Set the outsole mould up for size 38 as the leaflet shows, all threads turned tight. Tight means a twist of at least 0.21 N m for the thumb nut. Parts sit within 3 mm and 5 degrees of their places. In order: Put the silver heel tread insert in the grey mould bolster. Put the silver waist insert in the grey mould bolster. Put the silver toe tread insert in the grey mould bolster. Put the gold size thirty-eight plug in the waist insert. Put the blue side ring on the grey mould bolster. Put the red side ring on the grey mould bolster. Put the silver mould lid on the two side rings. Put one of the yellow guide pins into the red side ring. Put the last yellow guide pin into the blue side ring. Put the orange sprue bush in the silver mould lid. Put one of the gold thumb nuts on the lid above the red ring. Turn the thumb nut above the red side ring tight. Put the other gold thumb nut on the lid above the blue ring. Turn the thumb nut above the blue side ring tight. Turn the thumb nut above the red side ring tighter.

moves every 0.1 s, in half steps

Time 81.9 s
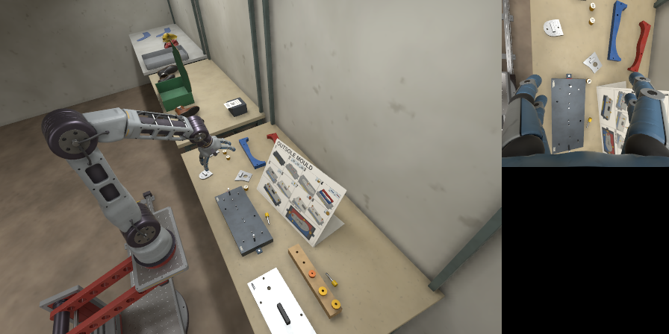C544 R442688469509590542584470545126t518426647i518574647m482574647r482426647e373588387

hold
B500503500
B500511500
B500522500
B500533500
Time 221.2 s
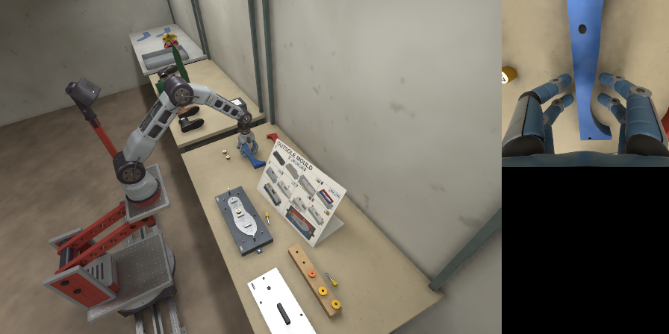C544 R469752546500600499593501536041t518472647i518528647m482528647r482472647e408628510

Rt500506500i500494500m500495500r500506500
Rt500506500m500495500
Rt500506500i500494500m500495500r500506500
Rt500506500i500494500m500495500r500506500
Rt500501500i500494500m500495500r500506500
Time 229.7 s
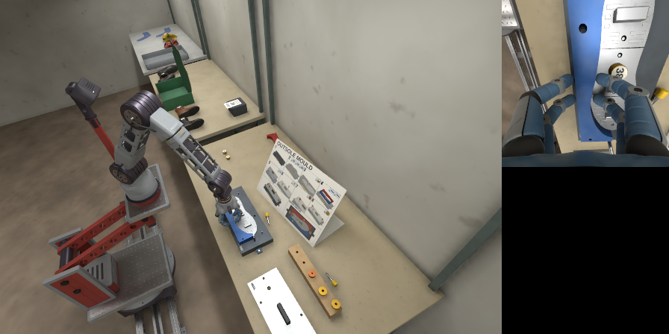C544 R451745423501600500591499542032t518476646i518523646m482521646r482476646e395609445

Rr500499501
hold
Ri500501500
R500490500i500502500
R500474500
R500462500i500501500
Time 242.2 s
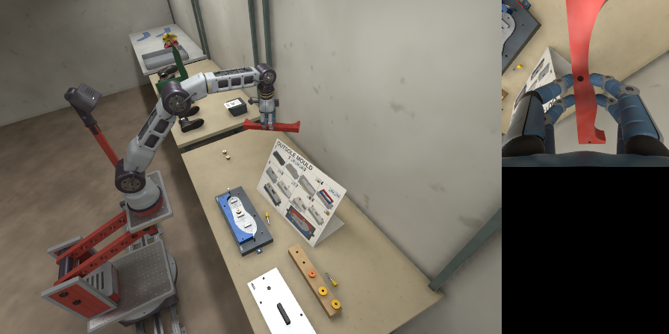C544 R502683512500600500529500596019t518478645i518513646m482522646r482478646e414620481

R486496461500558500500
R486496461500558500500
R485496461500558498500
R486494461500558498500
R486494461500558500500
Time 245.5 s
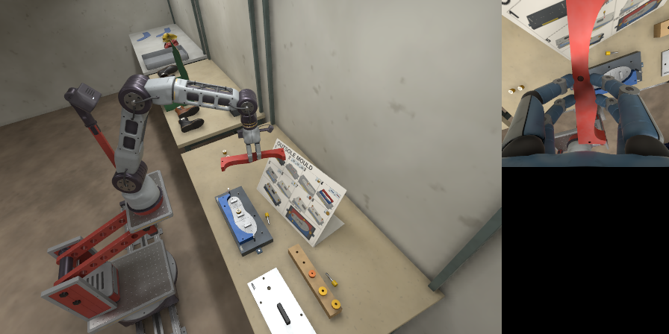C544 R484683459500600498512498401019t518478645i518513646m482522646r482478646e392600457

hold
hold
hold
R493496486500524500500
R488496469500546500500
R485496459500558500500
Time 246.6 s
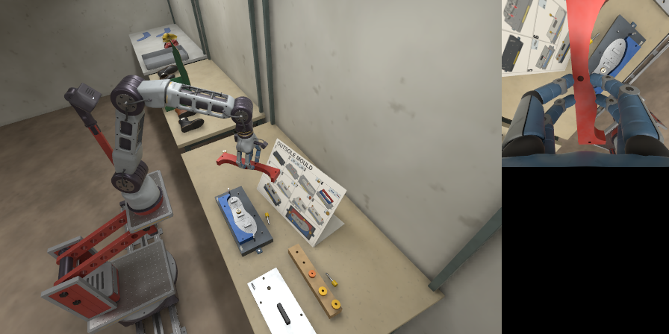C544 R479683446499600499446498416019t518478645i518513646m482522646r482478646e388598452

R485530461500558500500
R486554463500556500500
R486572467500552500500
R488580471500544500500
R491582479500530500500
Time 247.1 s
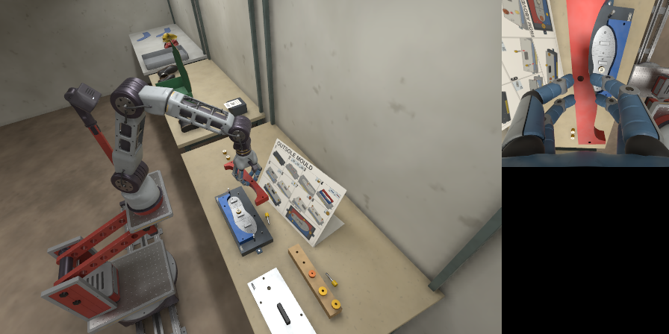C544 R476698437499600499413498451019t518478645i518513646m482522645r482478646e390599449

R497582490500516500500
R498582498
R500582500
R498582500
R500580500
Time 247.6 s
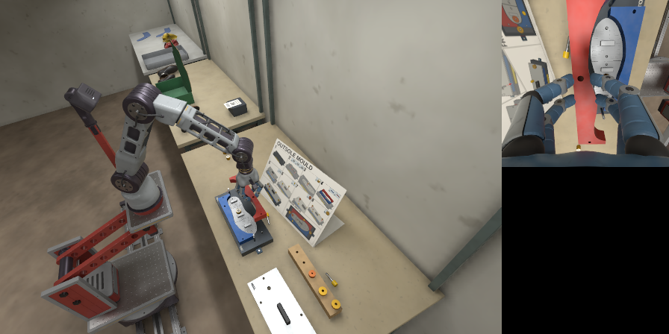C544 R475721435499600498410498457019t518478645i518513646m482522645r482478646e399605447

R500578500
R500572502
R498550502
R500526500
R500508500
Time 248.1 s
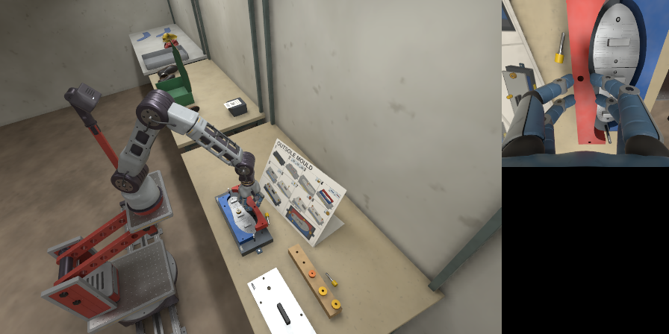C544 R475737435499600498410498457019t518478645i518513646m482522645r482478646e407610446

hold
hold
hold
hold
R494498494504500500500
R491502489
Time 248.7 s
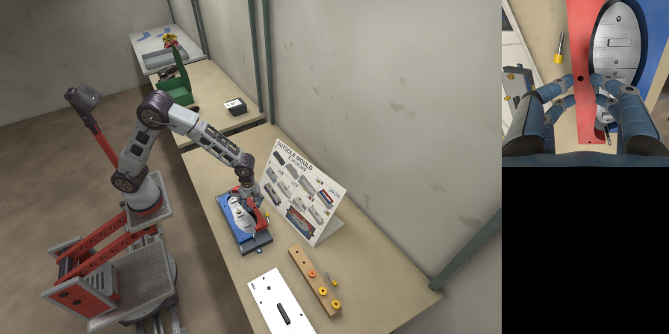C544 R475738435499600500410499457019t518478645i518513646m482522645r482478646e407611445

R489510487506500500500
R493518491
R496524494
R498524500502500500500
R498518500
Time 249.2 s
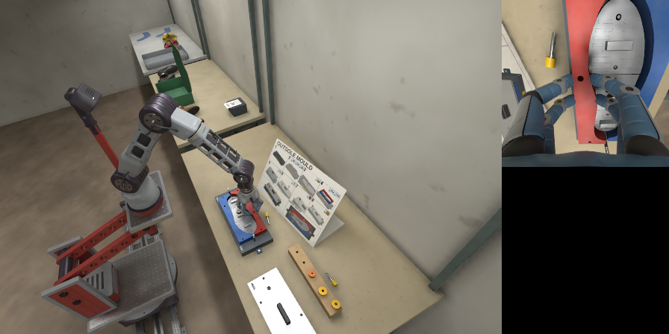C544 R474744433499600502410500457019t518478645i518513646m482522645r482478646e410613443

R500508500
R500502500
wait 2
R500500500500500500500t500516494i500477489m500475490r500526489
Rt500501500i500499500m500499500r500501500
Rt500499500i500500501m500501500r500500501
R498502500i500500499r500499500
Rt500500499i500500499
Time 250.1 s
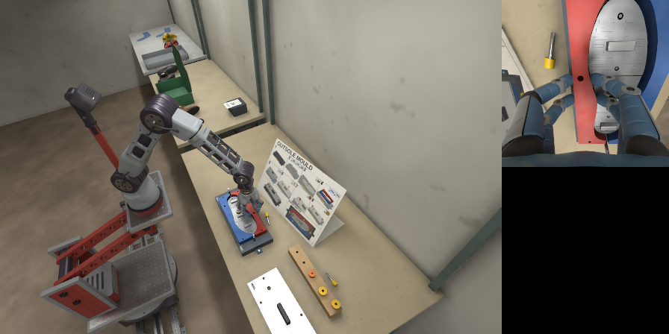C544 R474745433499600502410500457023t518476646i518515646m482524646r482475646e410613443

Rt500500499i500500499m500500499r500500499
Rt500496500i500504500m500504500r500496500
Rt500494500i500510500m500506500r500495500
Rt500494501i500513500m500505501
Rt500498501m500502501r500499501
Rt500501501
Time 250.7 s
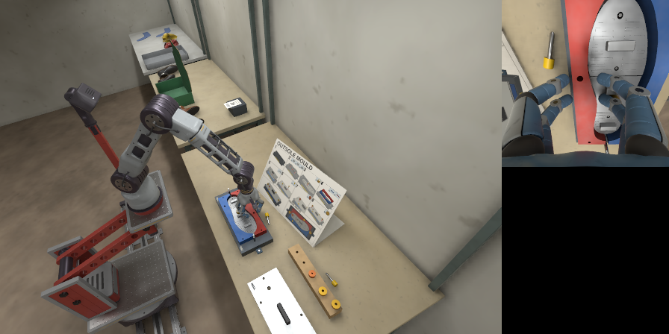C544 R473745433499600502410500457041t518469646i518527646m482529646r482470646e410613443

Rr500501500
Ri500501501
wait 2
R500490500
R500476500
R500450500
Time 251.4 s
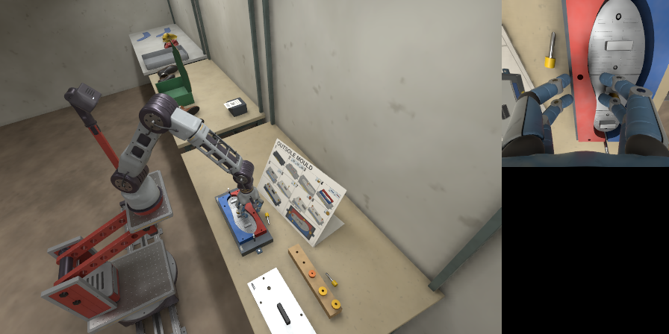C544 R473743433499600502410500457042t518471647i518529647m482529647r482471646e409612443

R502434500
R500440500
R500464500
R500484500
hold
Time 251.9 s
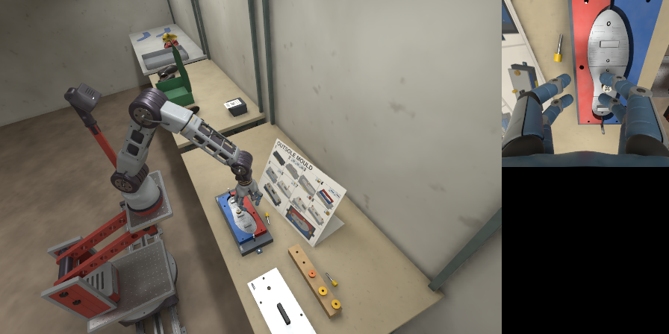C544 R473731433499600502410500457042t518471647i518529647m482529647r482471646e403607444

hold
R500500500
hold
B500496500
B500488500
B500478500
B500469500
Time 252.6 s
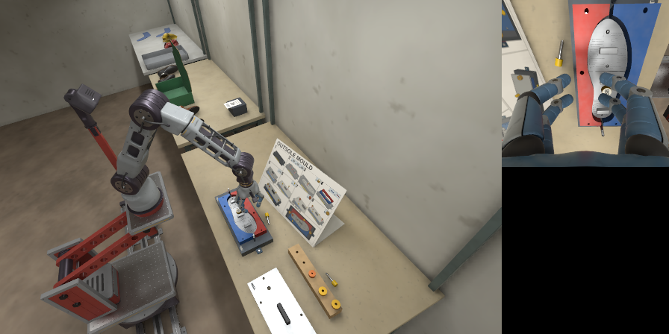C544 R475731429499600502410500457042t518471647i518529647m482529647r482471646e405607440

B500462500
B500454501
B500447501
B500441501
B500436500
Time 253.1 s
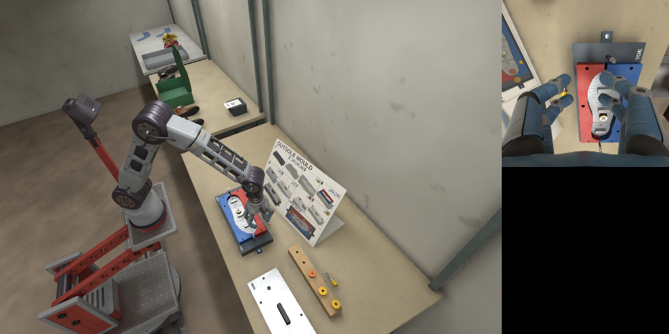C544 R485731407499600502410500457042t518471647i518529647m482529647r482471646e415607418

B500432500
B500429500
B500428501
B500427501
B499427501
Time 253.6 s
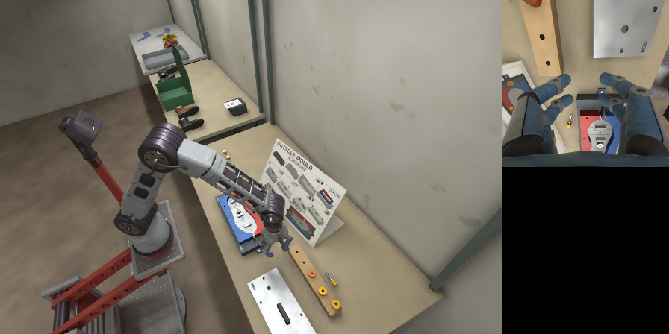C544 R501731374499600502410500457042t518471647i518529647m482529647r482471646e430607385

B499429501
B500432501
B500435500
B500440500
B500446500
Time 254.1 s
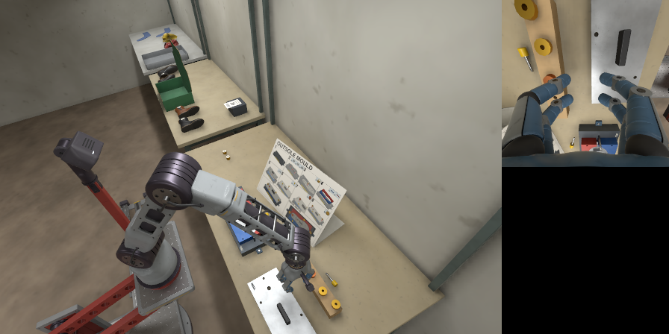C544 R516731342499600502410500456042t518471647i518529647m482529647r482471646e445607353

B499453501
B499460501
B500469500
B500477500
B500486500
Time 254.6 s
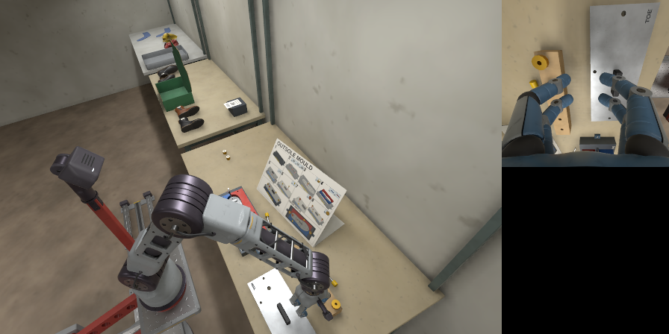C544 R524731325499600502410500456042t518471647i518529647m482529647r482471646e453607336

hold
hold
Ri500499500 B500500500
R498500500500494500500t500504500i500495500m500496500r500503500
R496500500500482500500t500505500i500494500m500495500r500505500
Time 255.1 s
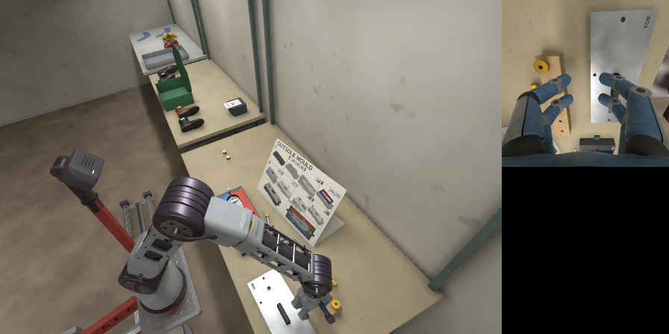C544 R524731324499600502411500455040t518472647i518528647m482528647r482472646e454607334

R490500499500458500500t500505500i500494500m500495500
R484500499500434498500t500504500m500496500r500504500
R480500499500416498500t500506498i500491497m500491498r500508498
R478500501500408498500t500501500i500499500m500499500r500501500
R476500500500404498500r500500501
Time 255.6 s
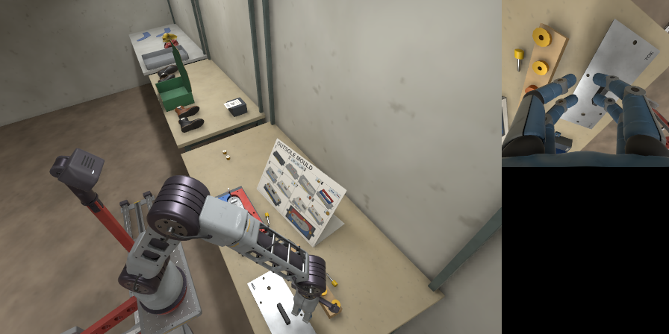C544 R520731324499600502451501413023t518480646i518519646m482519646r482480645e451606335

R476498498502402498500m500503501r500498501
R476500498500402500500
R476500498500402500500i500501500
R476500500500402498500
R476500498500402498500
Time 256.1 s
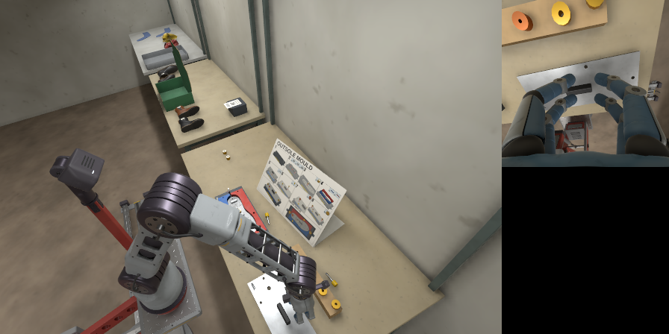C544 R514731324499600502536502407028t518478647i518522647m482522647r482478647e447603335

R478500499500402498500
R478500499500402500500
R476500500500402500500
R476502500500402498500
R476508500500402498500
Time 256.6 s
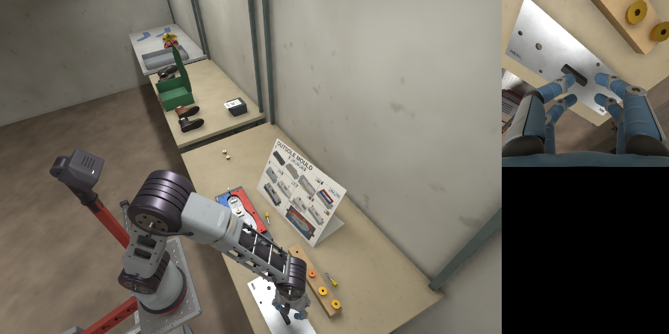C544 R508731323500600502595501469028t518478647i518522647m482522647r482478647e443601335

R478518499500404498500
R480540501500410500500
R482558499500422500500
R486554501500446500500
R490536499500470498500
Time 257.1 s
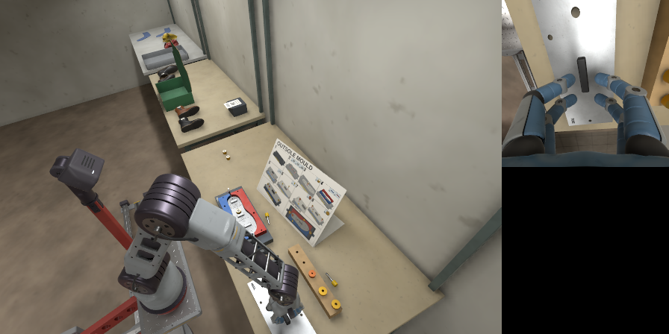C544 R503742323499600502592500539028t518478647i518522647m482522647r482478647e447603333

R498518500500486498500
R500506500500496500500
hold
hold
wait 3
R500500498
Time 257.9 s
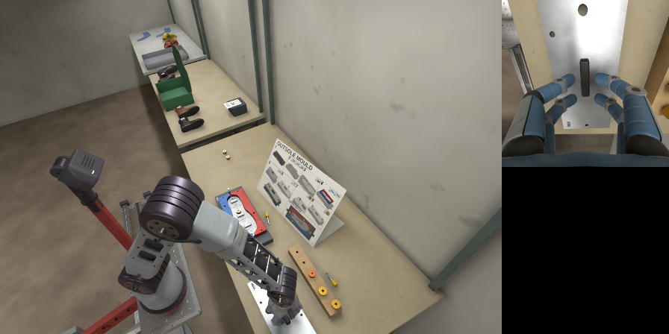C544 R502744323500600502590499545028t518478647i518522647m482522647r482478647e449604333

hold
hold
hold
R500502506498500500500
R497508510496500500500
R495516510496500502500
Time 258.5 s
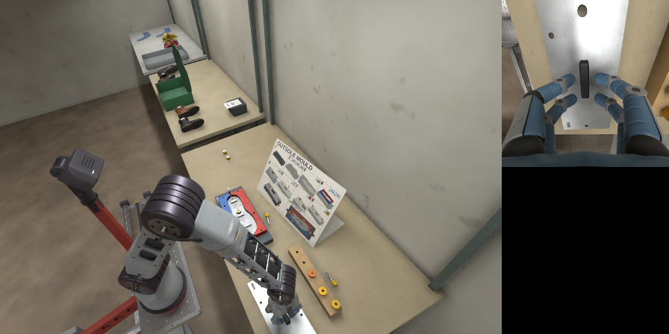C544 R502745324500600500590500544028t518478647i518522647m482522647r482478647e449604334

R496524506496500502500
R498530502
R500528500
R500520500
R500512500
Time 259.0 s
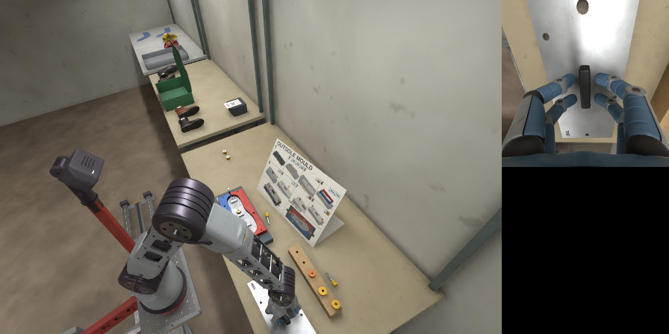C544 R502751325499600499590501544028t518478647i518522647m482522647r482478647e454607334

R500506500
hold
hold
Rt500503500i500496500m500496500r500503500
Rt500505500i500495500m500495500r500505500
Rt500505500i500495500m500495500
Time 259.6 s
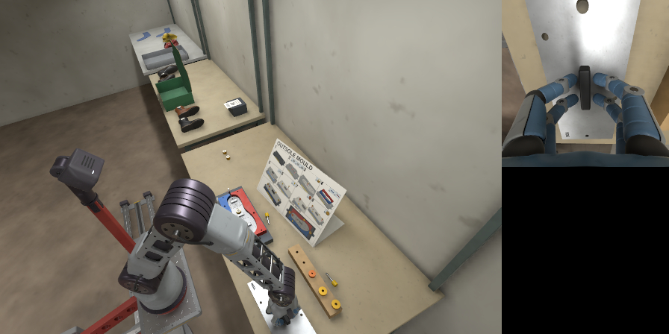C544 R502752325499600499590501544021t518482647i518518647m482519647r482481647e454608334

Rt500505500i500495500m500495500r500505500
Rt500505500i500495500m500495500r500505500
Rt500505500i500495500m500495500r500505500
Rt500499500i500497500m500495500r500505500
Rt500507497i500489496m500490496r500510496
Rt500520490i500472485m500472485r500527486
Rt500531481i500458471m500459471r500541471
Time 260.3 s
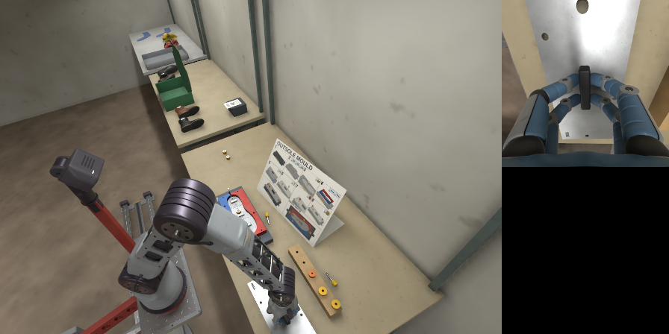C544 R502752325499600499590501544011t518486646i518513647m482513647r482487647e454608334

Rt500533480i500456468m500457468r500543468
Rt500532480
Rt500531481r500542470
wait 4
R500496500
hold
hold
R500484500
R500470502
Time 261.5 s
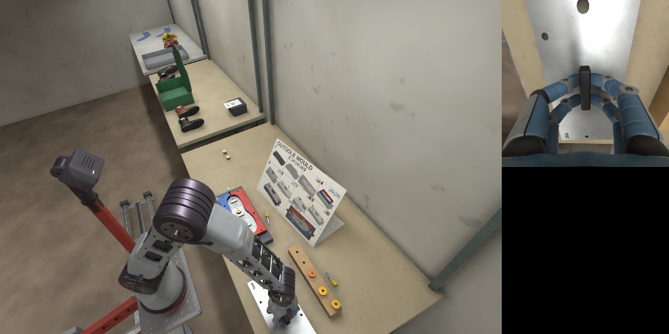C544 R502750325499600499590501544009t518487646i518512646m482512646r482487646e454608334

R497440508
R495410520
R483394547
R473400576
R462418598500502500500
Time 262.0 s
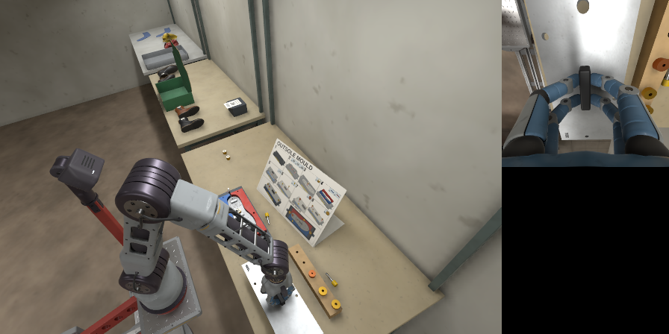C544 R497729336500600499590501544009t518487646i518512646m482513646r482487646e437597340

R459436606
R459462612502502500500
R459484612
R459496614
R457496613
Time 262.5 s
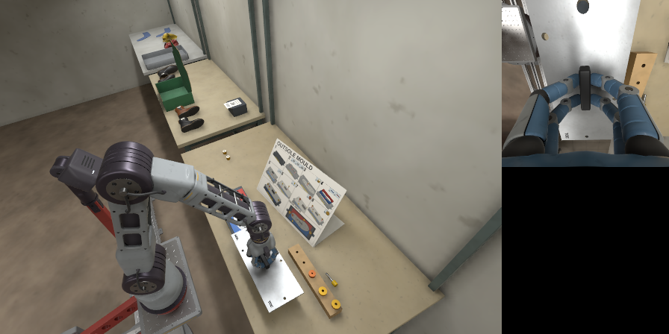C544 R486723365500600499590501543009t518487646i518512646m482512646r482487646e423592350

R459496614502502500500
R459496612
R459496614
R459496614
R459496614
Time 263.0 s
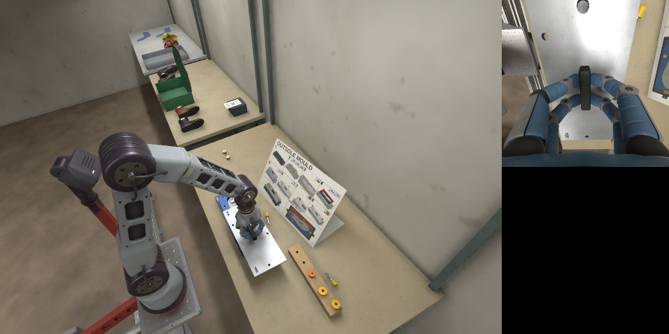C544 R475723394500600499591501542009t518487646i518512646m482512646r482487646e420592360

R459496614502502500500
R459496614
R459496612
R463496606504500502500
R468500594
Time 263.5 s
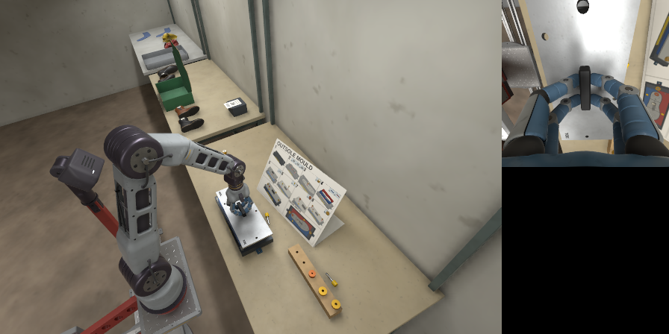C544 R465723422499600500591501542009t518487646i518512646m482512646r482487646e419595371

R478516565
R488530535
R495524514
hold
hold
hold
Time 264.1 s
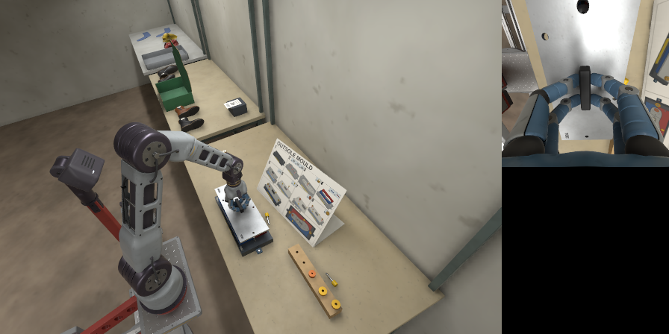C544 R462728429499600500591501542009t518487646i518512646m482512646r482487646e421597378

hold
hold
hold
R500496500
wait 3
R498498502498500498500
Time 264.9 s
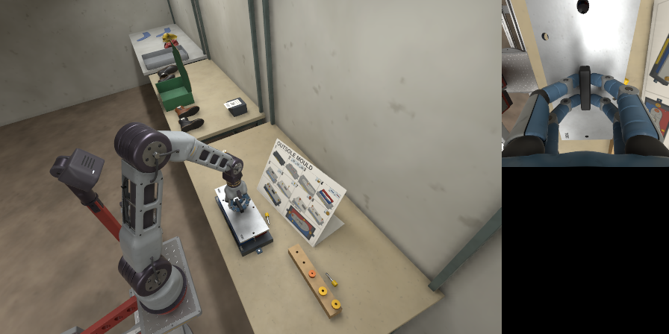C544 R462729429499600500591501542009t518487646i518512646m482512646r482487646e421598379

R496502506
R496508506
R500514502
R500520500
R500522498
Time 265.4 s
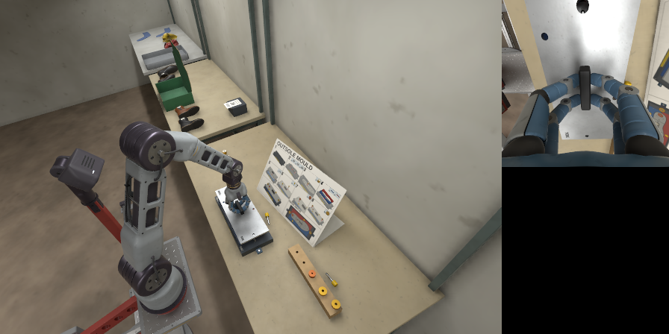C544 R462734430500600499591501542009t518487646i518512646m482512646r482487646e423599382

R498520498
R500518500
R500512500
R500506500
hold
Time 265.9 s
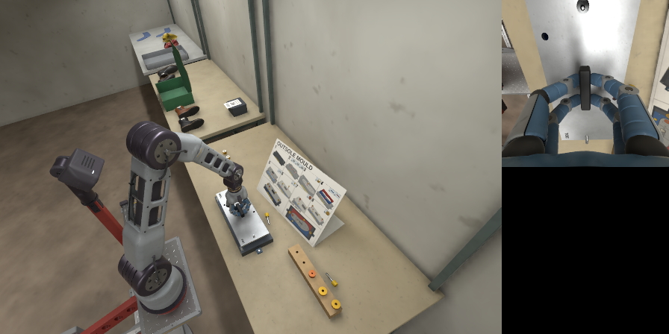C544 R462738430500600499591500542010t518487646i518513646m482513646r482487646e425601385

hold
R500502500t500517492i500475487m500476488r500524488
Rt500499500i500499500m500499500r500501500
Ri500501500m500501500r500499500
hold
Rt500500499
Ri500500499m500500499r500500499
Rt500497500i500503500m500503500r500497500
Rt500496500i500504500m500504500
Rt500497500r500497500
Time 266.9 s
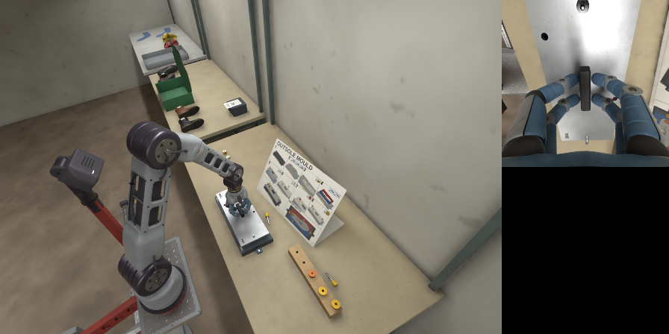C544 R462738430500600499591501542020t518482646i518518646m482518646r482483646e425601385

Rt500499500i500503500r500498500
Rm500501500
Rt500499501m500501500
Rr500499500
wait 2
R500480500
R500460500
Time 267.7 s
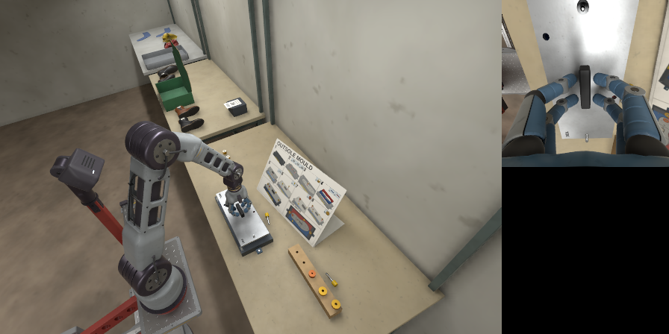C544 R462736430500600499591501542024t518480647i518520646m482519646r482480646e425601384

R500448500
R500456500
R500472500
R500490500
hold
hold
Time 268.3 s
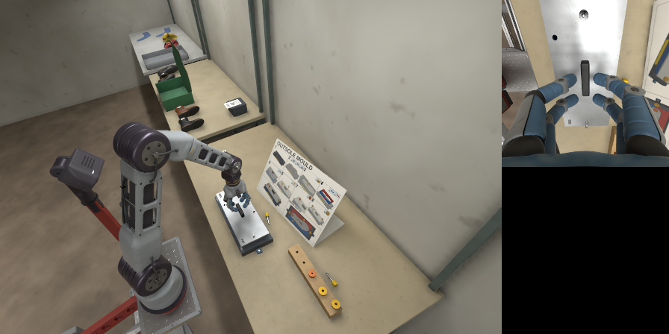C544 R461728430500600499591500542024t518480647i518520646m482519646r482480646e421597379

R500500500 B500498500
B500491500
B500481500
B500470500
B500461500
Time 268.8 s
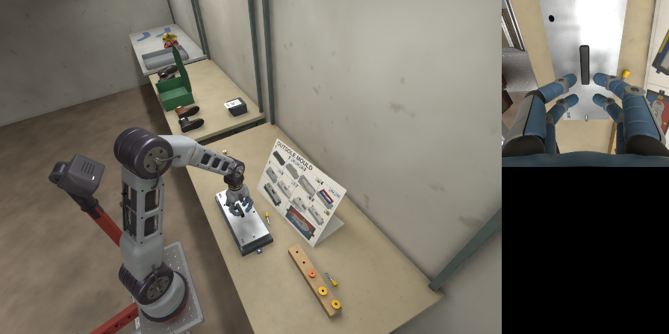C544 R465728422500600499591501542024t518480647i518520646m482519646r482480646e424597373

B499452500
B499445501
B500439501
B500434501
B499431500
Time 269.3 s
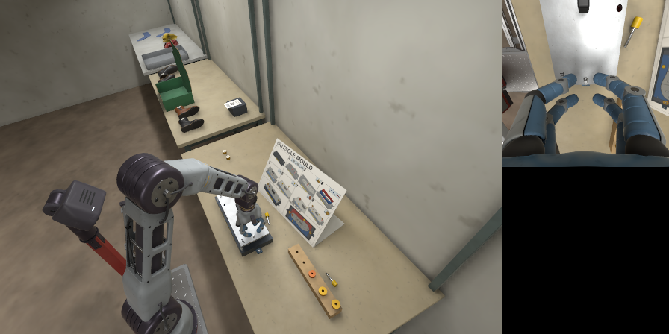C544 R478728394500600499591501542024t518480647i518520646m482519646r482480646e436597346

B499429500
B500429500
B500430501
B499432501
B499436500
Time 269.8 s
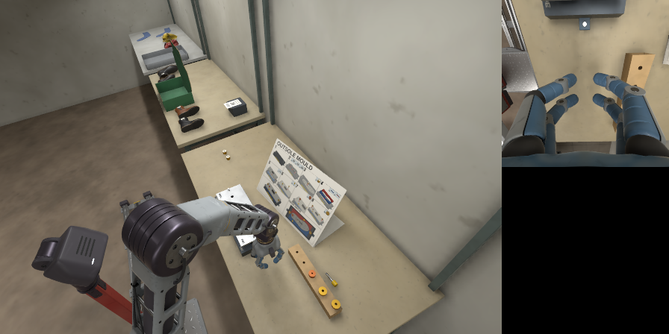C544 R493728361500600499591501542024t518480647i518520646m482519646r482480646e451597313

B499442500
B499450500
B500458501
B500466500
B500475500
